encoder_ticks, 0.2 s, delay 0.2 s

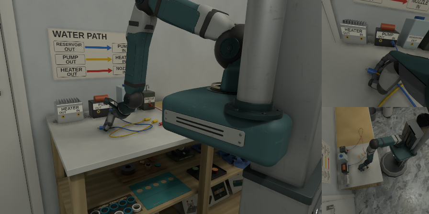R joints -5 57 114 -39 47, 617 81 -4, 29 47 -84, 85 -52 0, 2, tips 18 34 105, 19 58 107, 6 43 67. Torso joints 670. Base. Camera -191 512 338, 69 -68 -25, -70 -72 2
1995,2695,3349,1600,2587,2,18,34,105,19,58,107,6,43,67,670,0,0,2048

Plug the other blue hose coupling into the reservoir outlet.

1995,2697,3348,1600,2587,0,19,45,100,20,46,100,6,44,63,669,0,0,2048
